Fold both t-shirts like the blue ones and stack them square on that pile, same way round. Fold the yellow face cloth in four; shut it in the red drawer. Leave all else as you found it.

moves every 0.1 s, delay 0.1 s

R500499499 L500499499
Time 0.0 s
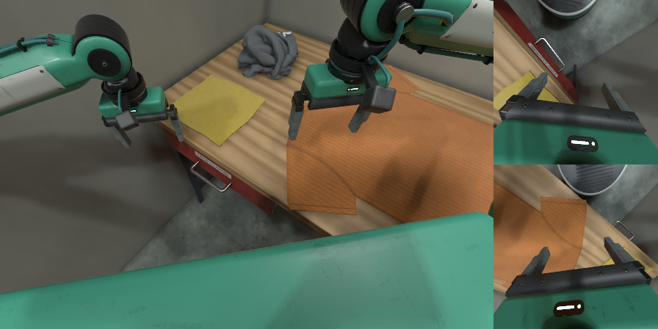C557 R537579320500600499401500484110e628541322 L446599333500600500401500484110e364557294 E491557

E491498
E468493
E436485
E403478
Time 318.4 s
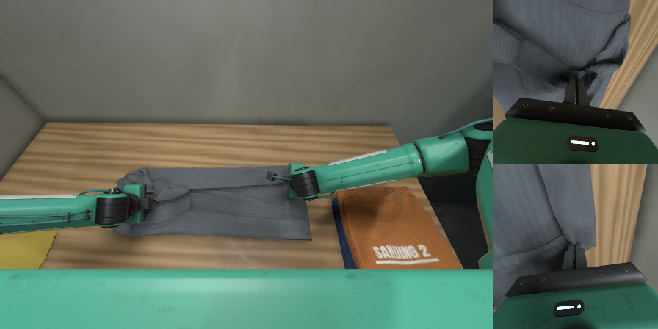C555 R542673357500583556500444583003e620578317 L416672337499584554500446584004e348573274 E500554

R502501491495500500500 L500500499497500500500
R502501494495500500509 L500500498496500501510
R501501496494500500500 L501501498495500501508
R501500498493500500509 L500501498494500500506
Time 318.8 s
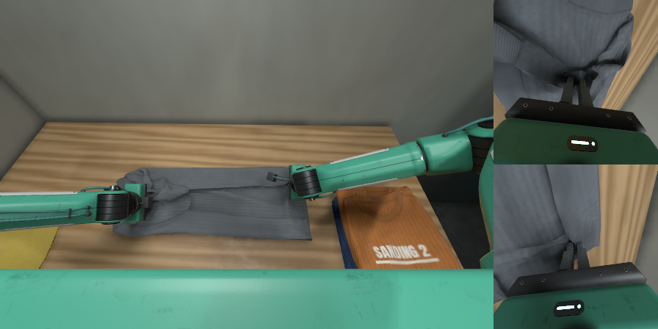C555 R543674354500587548500452587012e620577317 L416673337499587549500451587011e348572276 E500554

R501500498493500500500 L500500498493500500500
R500500497492500500500 L500500497492500500500
R500500496491500500500 L501500495490500500500e505493512
R500500495489500500500 L501501493488500500500e505490514
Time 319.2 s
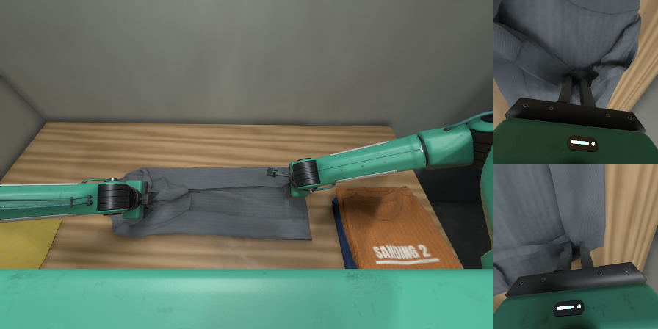C555 R542674353500593537500463593017e619574318 L416673335500593537500463593017e349570279 E500554

R501501492489500500500 L501500493489500500500e504494510
R501501491490500500500 L500500492491500500500e504496508
R500500489494500500500 L500500490494500501500e502498505
R500499487497500500500 L500500489496500501500
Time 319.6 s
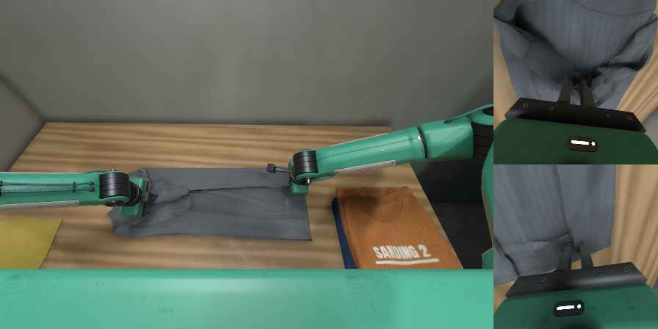C555 R542675349500597524500476597017e619571319 L416674332499597524500476597017e350567281 E500554

R501500487498500500500e501498500 L500500489
R501499488498500500500 L501499491498500500500
R500496490496500500500 L501496492496500500500
R500493492495500500503 L500492493495500500503
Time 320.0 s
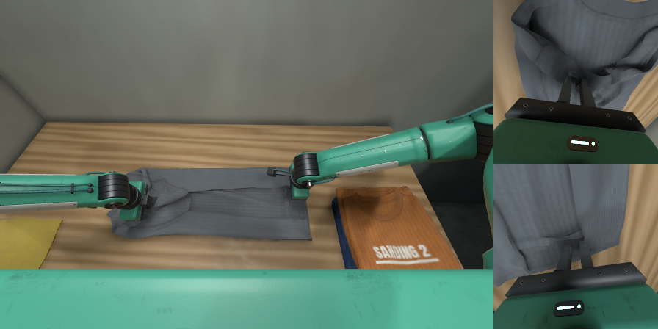C555 R543674345500598520500480598017e619570319 L416673328499598520500480598017e350567281 E500554

R501487494495500500500 L500485494495500500500
R501481495494500500500 L501479494494500500500
R500477495494500500500 L501475495494500500500
R500477496495500500500 L500475496495500500500
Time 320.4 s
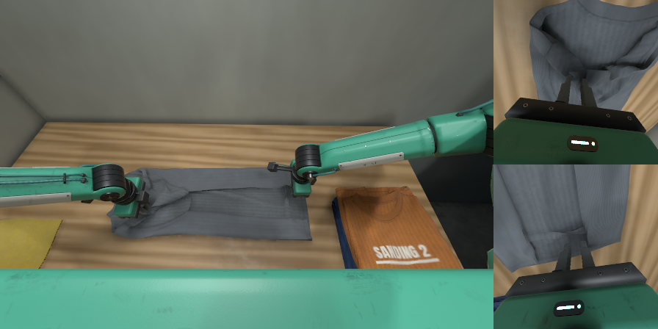C555 R542667342500599511500489599020e620565319 L416665326500599511499489599020e348563279 E500554

R501481498496500500500 L500480497497500500500
R501488499498500500503 L501486498498500500503
R500494499499500500500e498494502 L501493499
hold
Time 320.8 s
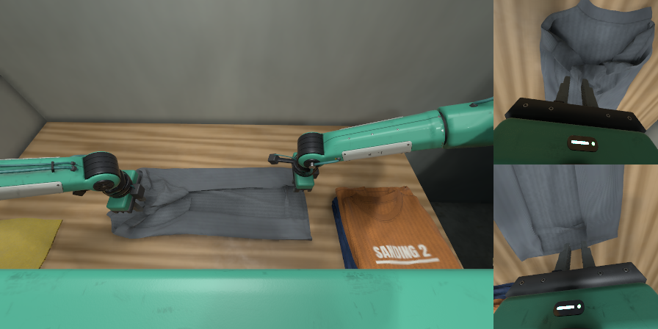C555 R542661342500600508500492600023e621562319 L416659326500600508500492600023e347561277 E500554

hold
hold
R501499499
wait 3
R501499498500501500500 L503498500500501501500
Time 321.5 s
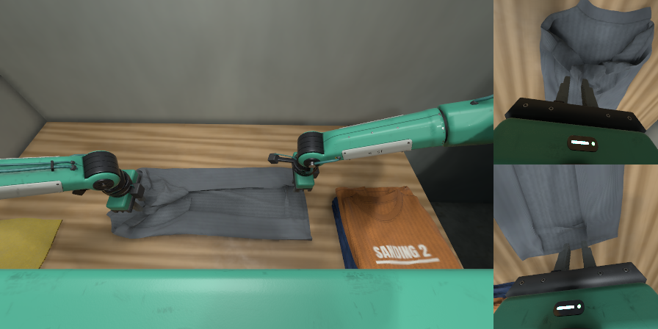C555 R542661342500600507500493600023e621561319 L416659326500600508500492600023e347561277 E500554

R501498497500502500503 L506497502500502501503
R502498495500504500500 L511496504499504500500
R503497493499506500505 L516495506499506500503e510497520
R504496491499508501500 L523494509499508500500e513496526
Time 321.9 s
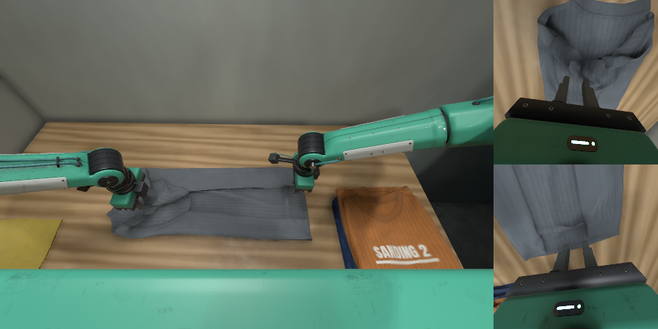C555 R543660341501600507504493600029e622561319 L420658327500600507504493600029e349560280 E500554

R504496490499510501505 L528493511499510501505e517497531
R505495487499512500500 L533492514499512501500e523498536
R505495485498514500505 L538491515498514500504e527499538
R505495485498515501500 L542491516498515500500e531497540
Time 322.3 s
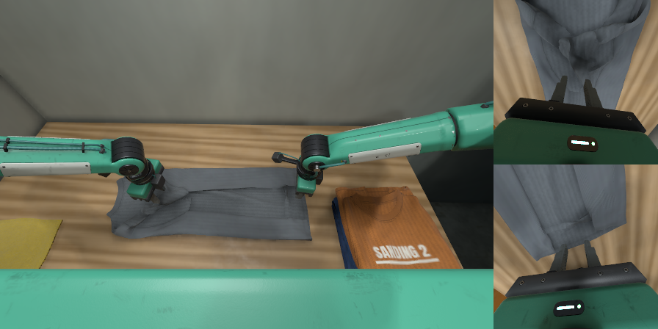C555 R545658335501600504524495597039e625561316 L435655334500600504524496597038e359559297 E500554

R505496484499515501503 L542493516499515501504
R504495485499516501500 L543493516499515501500
R503497485498516501500 L543495515498515500500
R503498485498515501500 L542496515498515500500
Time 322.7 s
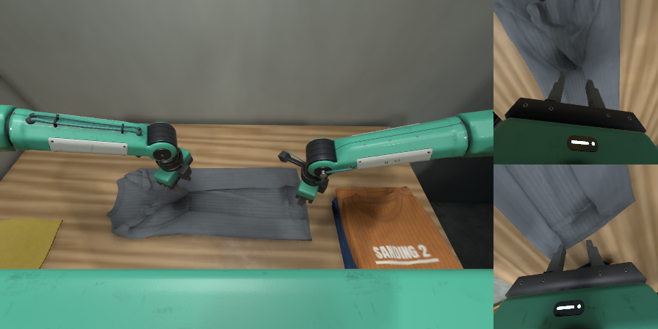C555 R546657330500600502544498590042e628562314 L451652341500600502543498590042e370559310 E500554

R502498486498515500504 L542498515498516500504e541500530
R502499486499516500500 L544499514499516500500
R501500486500516500500e505504496 L544500515500516500500
R501500485500517500500e503503497 L545500515501517500500
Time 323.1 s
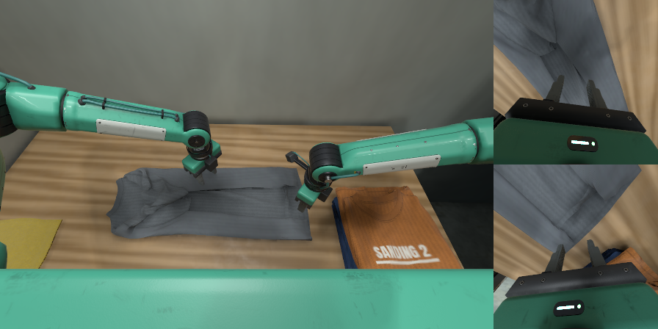C555 R547656324500600500564500577046e630564311 L470652348499600499563501577046e387558323 E500554

R501500485500517500500 L546501515501517499500
R501501486500517500500 L546502515500517499500
R500501486500517500503 L545503515500517500503
R500502486500517500500 L545503514501517500500e547508512
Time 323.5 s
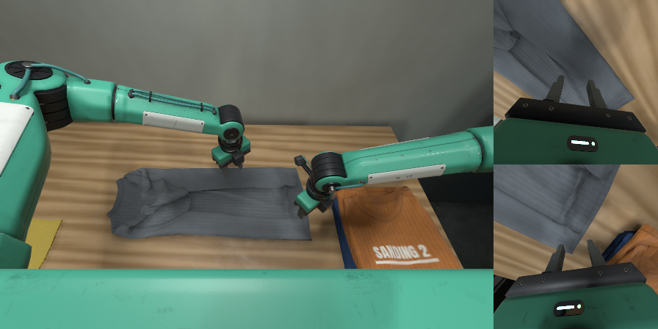C555 R547657317500600500584500555047e632568308 L493653356499600499583501555048e411562333 E500554

R500501487500517500500 L545503513501518499500e545507509
R500501489500517500500 L542503512501517499500e542509506
R499502489500517500500 L541504510500517499500e543511504
R499502491501516500500 L538504507500516500500e541509502
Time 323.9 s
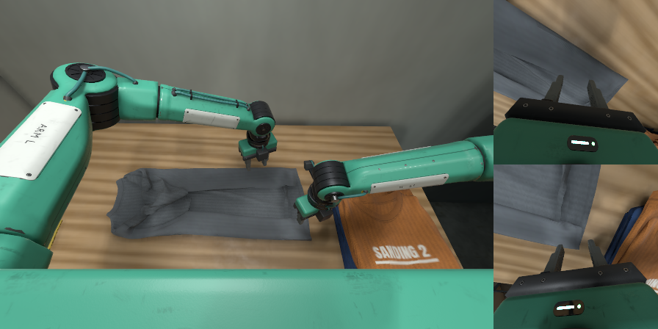C555 R547658312500600500595500531049e634571306 L513655362499600499595501531049e431566336 E500554

R499502493501514500500 L536504506501513500500
R499503493500511500500 L534505505501510499500
R499504494500508500500 L532506504501508499500
R499504495500507500500e499502500 L529508503501508500500
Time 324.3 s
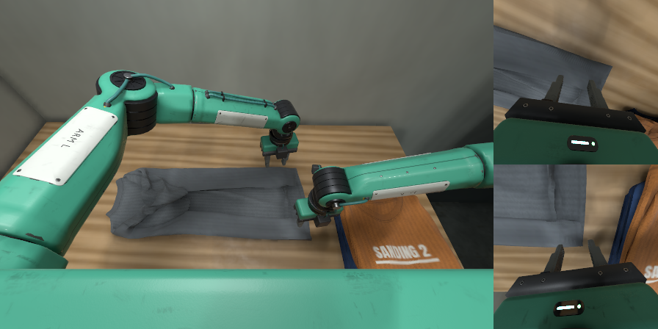C555 R547660310500600500599500513049e634574305 L528657365499600499599501514049e447570335 E500554

R499504495500507500500 L528509503500507500500
R499505496500506500500 L524509502500506499500
R499505497500505500500 L519508501501505499500
R499503497500504500500 L514505500501504499500
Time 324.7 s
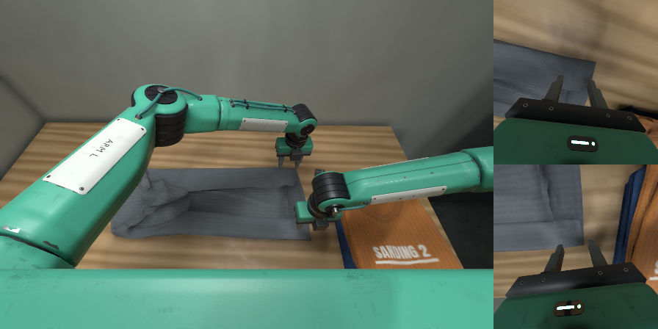C555 R547662308500600500600500505049e634575305 L538661366499600499600501505049e457574333 E500554

R499501498500503500500 L511504499501504500500
R499501499500502500500 L507503500
R499501499500501500500 L504501499500501500500
R499500499500501500500 L501500499
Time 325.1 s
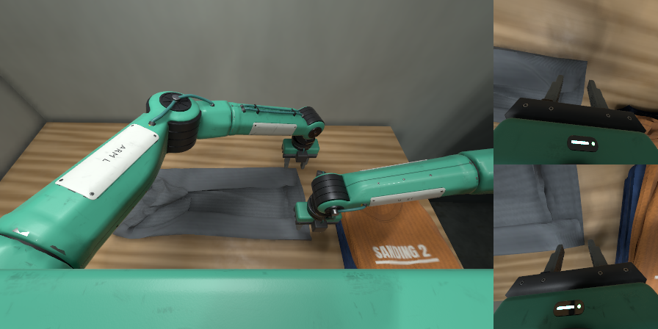C555 R547663308500600500600500500049e634577304 L543664366499600500600501501049e463577331 E500554

hold
hold
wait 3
R498499499 L497498499
hold
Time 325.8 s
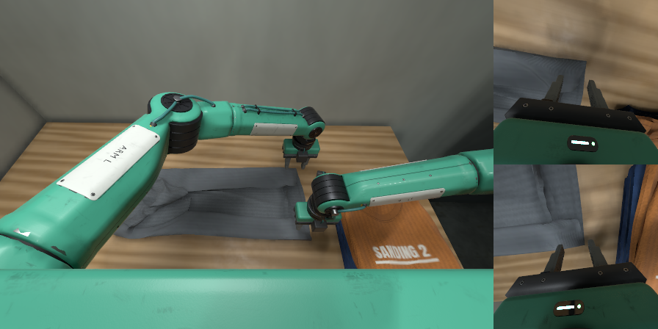C555 R547663308500600500600500500049e634577304 L543664366499600500600501500049e464577331 E500554

L498499499
hold
hold
R501503498 L500502499e505500498
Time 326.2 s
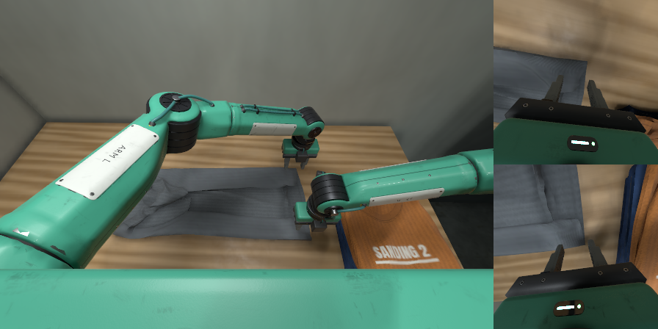C555 R547663308500600500600500500049e634577305 L543664366499600500600501500049e463577331 E500554

R502507498500500501500 L502505500500500501500
R503511497500500503500 L504509500501500502500
R504514496501500503500 L505514500501500503500
R503515497501499503500 L504514501500501504500
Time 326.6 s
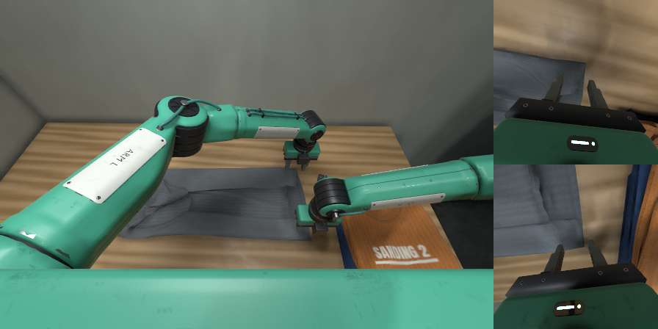C555 R549669307497600500600503500049e636579301 L545669367496600500600504500049e469580329 E500554

R502514498500499504500 L502513500500501504500
R501513498 L500512499
R499511498 L499511499
R498508499 L499508499
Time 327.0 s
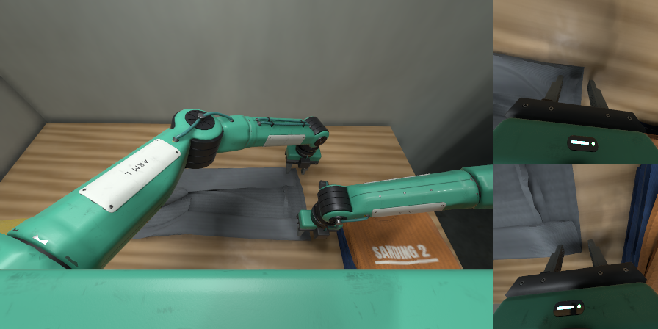C555 R549675307493600500600507501049e637582299 L545675367492600500600508500049e474584325 E500554

R499505500 L499504499
L499501498
L499500499
hold
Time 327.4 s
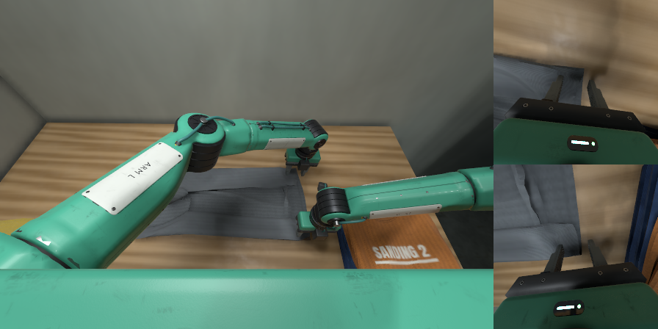C555 R549676307493600500600507501049e636583299 L545676367492600500600508500049e474585325 E500554

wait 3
R499500499500501500500
R499501499 L499500499501499500500
R499502499 L499501499
hold
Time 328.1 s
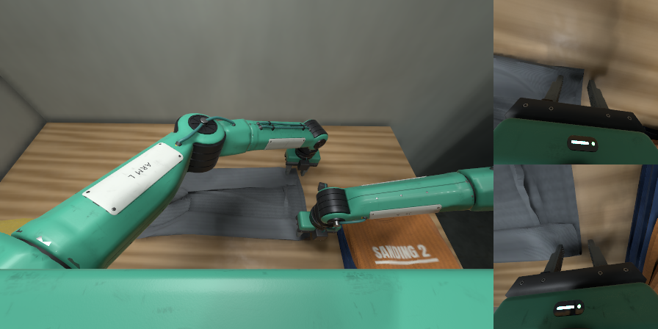C555 R549676307493600500600507500049e636583299 L545676367492600500600508500049e475585325 E500554

R499501499 L499500499500500500500
R499501499500500500496 L498500499500500500496
R498501499 L497500498
R497501499500500501493 L496500498500500501491
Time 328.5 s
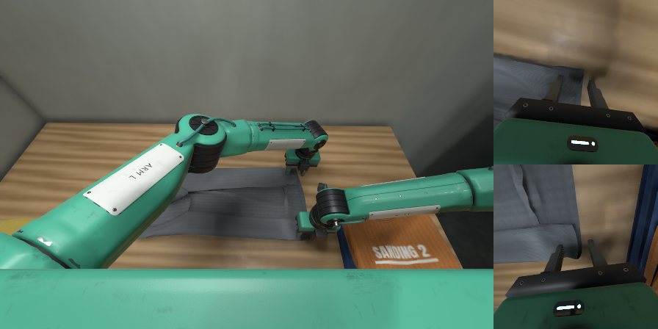C555 R549677307493600500600507500046e636584299 L545677367492600500600508501048e475586325 E500554

R496500499 L496500499
R496500499500500501495 L496501499500500501495
R496501499 L495501499
R496501499500500501495 L495500499500500501494
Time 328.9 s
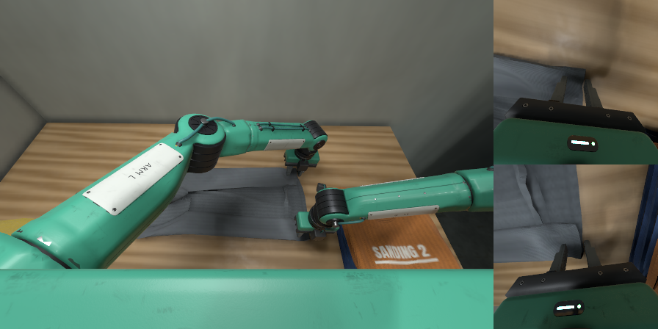C555 R548677307491600500600509500035e636584299 L544677367491600500600509500035e475586325 E500554

R495501499 L494500499500500502500
R496501499501500501494 L495501499500500502495
R496500499501500502500 L495501499500500502500
R496500499500500502495 L495500499500500502494
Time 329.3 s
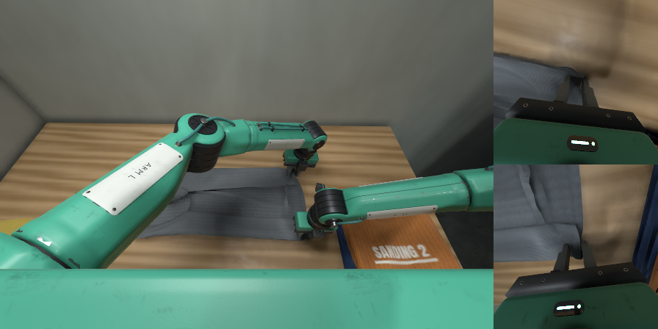C555 R547677307490599501599510500024e636585299 L543677367488599500599512501025e475586325 E500554

R496501500500500502500 L494500499500500503500
R496501500500500503494 L495500499500500503495
R496501499500500503500 L495501499500500503500
R496500499500500503496 L496500499500500504496
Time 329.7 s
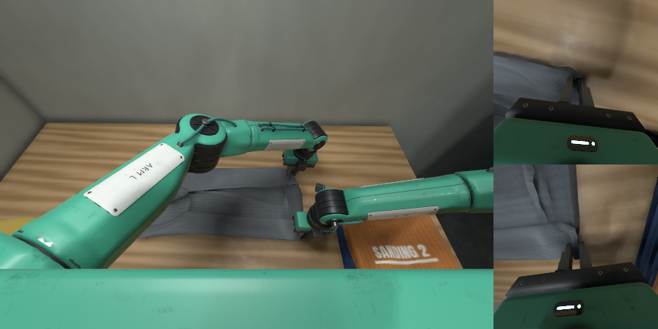C555 R545677307486599500599514500013e637585298 L542677367485599500599515500014e476586324 E500554

R495500499500500505500 L495500499500500505500
R496500499500500505495 L495500499501500506495
R498501499500500503495 L495500499501500504495
L498500499500500501500
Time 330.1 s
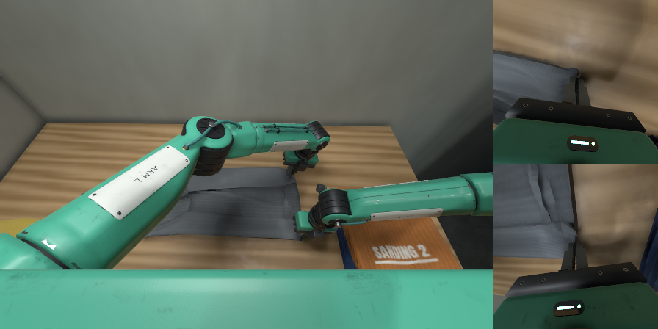C555 R544677307480598500598520500005e638585296 L540677367477597501597523501004e479586323 E500554

hold
hold
R499501500500500500490 L498501499500500500490
hold
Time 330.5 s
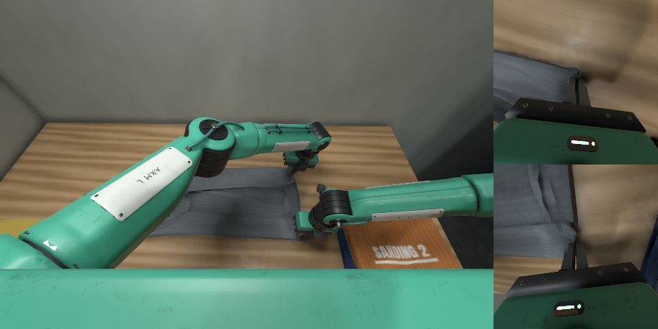C555 R544677307479598500598521500005e638585296 L540677367477597500597523501005e480586323 E500554

L498500499
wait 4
R498500499 L498499500
R497498499 L497497500
R495494500501500499500 L495493499500500499500
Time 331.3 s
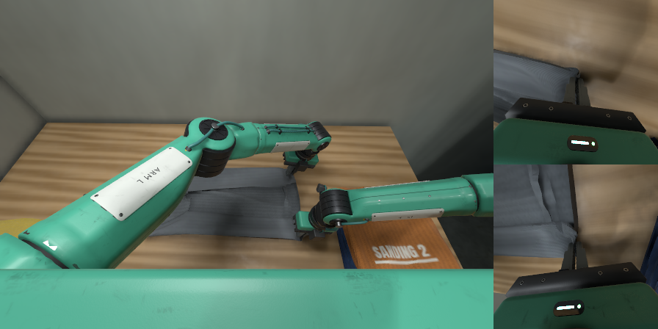C555 R544677307479598500598521500004e638585296 L540677367477597500597523501004e479586323 E500554

R493489500501500498500 L493489499500500498500
R490484499500500497500 L490484499500501497500
R488481499500500497500 L488481499500501497500
R486478499500500497500 L486478499499500497500
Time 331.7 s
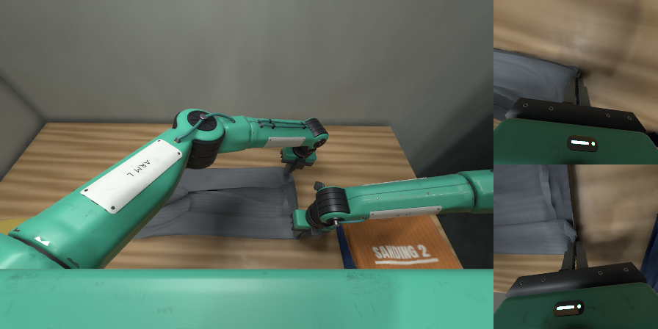C555 R540672307482598500598518500004e635584300 L537671367480598501598520500004e470581328 E500554

R484476499500500497500e486494518 L484476499499500496500
R481475499500500496500e482494522 L482475499500500496500
R479474499500500496500e479493523 L480474499500500496500
R479474499500500496500e478492523 L479474499499500496500
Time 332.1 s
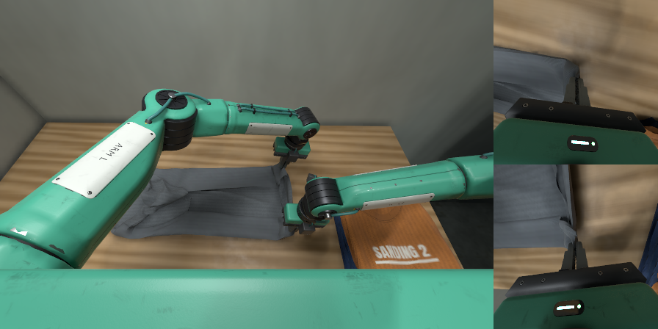C555 R533661307487599501599513500004e628581309 L530661367485599501599515500004e455573333 E500554

R479475498500500496500e476493522 L479476499499499496500e469483507
R478477498500500497500e476494521 L479477499500499496500
R477478499500500497500e472492522 L477478499500500496500
R476480499500500496500 L476480499499500496500
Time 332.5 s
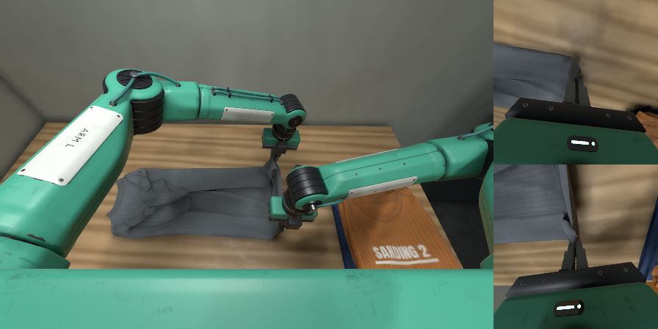C555 R524651306492600501600508500004e617578318 L521651367492600501600508500004e441565336 E500554

R474480499500500496500 L476480500499500496500
R475482499500500496500 L476481499500500497500
R476484499500500497500 L477484499500500497500
R479487499500500498500 L481487499
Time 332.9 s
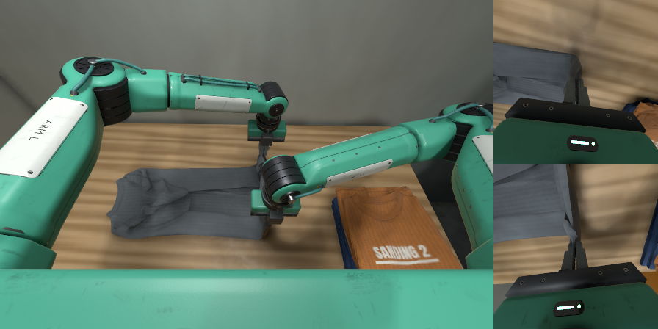C555 R514643307498600501600502500004e603576326 L511642367497600500600503500004e427561336 E500554

R484490499500500498500 L485490499500500498500
R490493498 L490493499
R493496499 L494495499e494496499
L497497499e499498500
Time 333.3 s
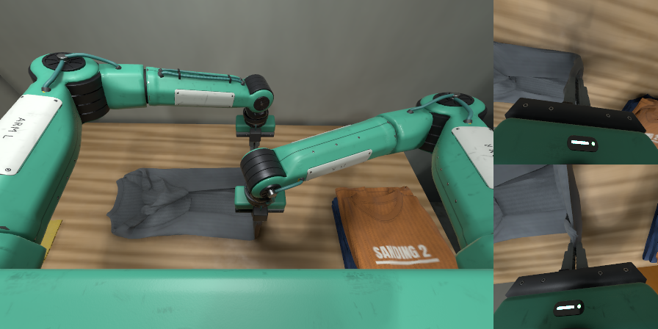C555 R508639306500600500600500500004e596575329 L505639367500600500600500500004e422559335 E500554

R500499499 L499499499
hold
hold
R499499499500500499500
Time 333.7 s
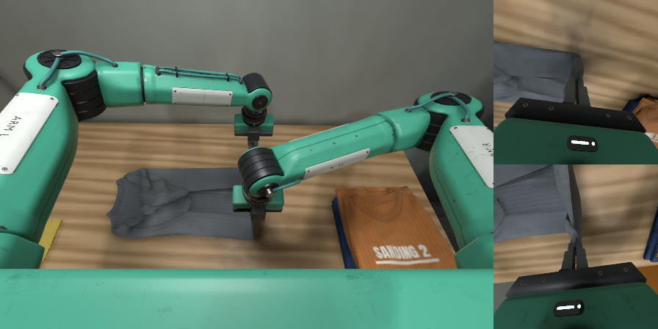C555 R507639307500600500600500500004e596575329 L505638367499600500600501500004e421559335 E500554

hold
hold
hold
hold
B500505500
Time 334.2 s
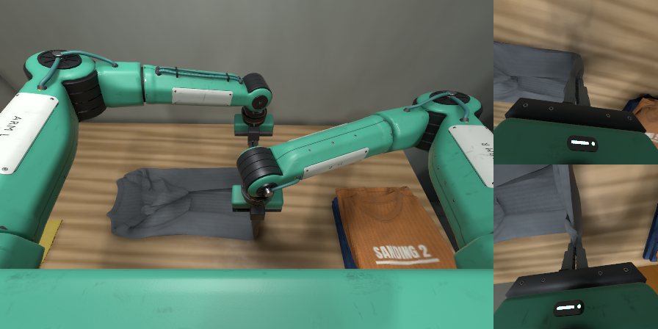C555 R507639307500600500600500500004e595575330 L505638367499600500600501500004e421559335 E500554

B500514500
L498499499500500499500 B500525500
B500536500
B500546501
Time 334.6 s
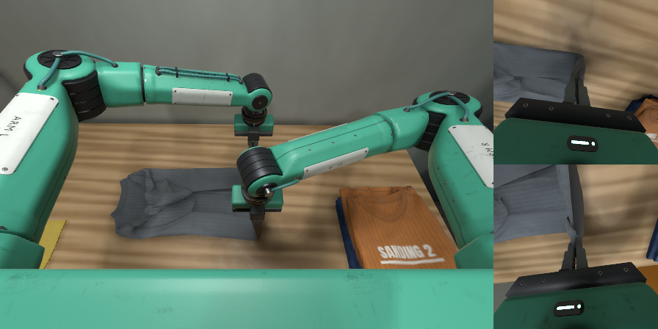C555 R506639307500600500600500500004e593575330 L504638367499600500600501500004e419559335 E500554

L497499499 B500553501
B499558500
B499563500
B500564501
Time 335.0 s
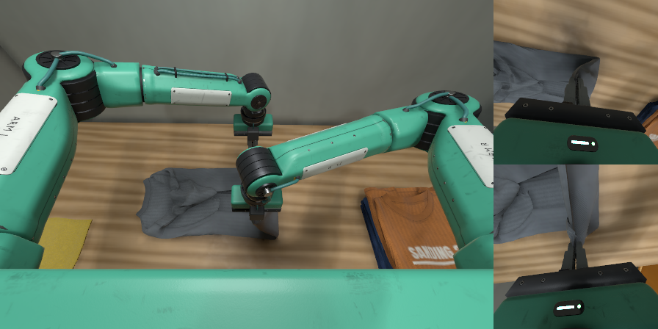C555 R507639306500600500600500500004e591575330 L505638367500600500600500500004e417559335 E500554

B500565501
B499564501
B499560501
B500554501
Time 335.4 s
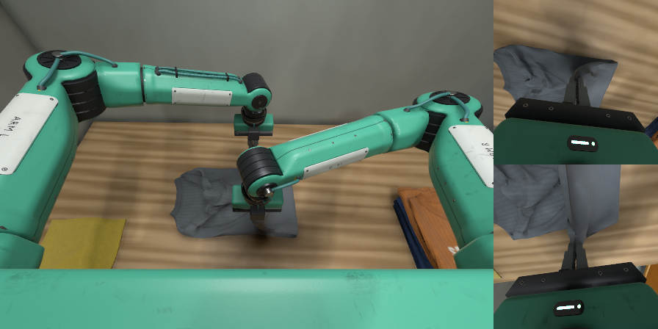C555 R508639306501600500600499500004e593575329 L505639367500600500600500500004e419559335 E500554

B500548500
B500539500
R503500499 B500530501
B500519501
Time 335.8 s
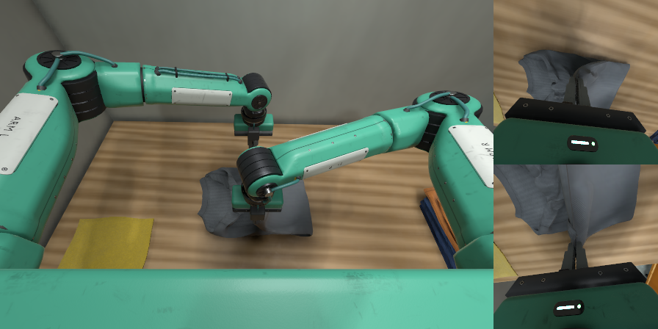C555 R508639307501600500600499500004e596575330 L505638367500600500600500500004e422559335 E500554

B500508500
hold
hold
hold
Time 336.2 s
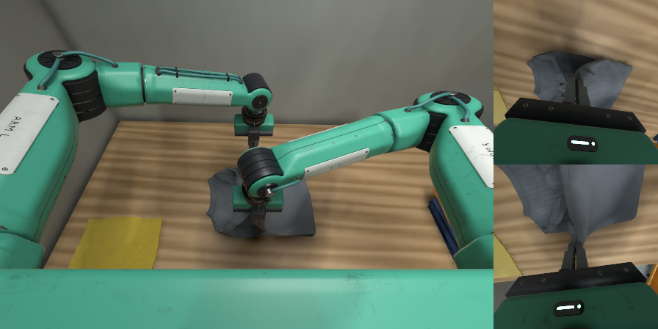C555 R508639307501600500600499500004e596575330 L505638367500600500600500500004e422559335 E500554

hold
hold
hold
hold
